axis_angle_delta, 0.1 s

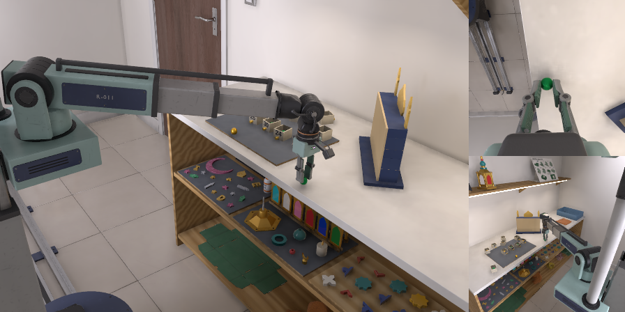R 690 -384 39, 0 0 -100, 100 0 0, 22. Base. Camera -218 -1245 801, 52 70 -49, 81 -59 1

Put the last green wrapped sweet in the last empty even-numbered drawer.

position: 2.4 1.7 3.8; gripper: 1.8
base: 0.0 0.0 0.0
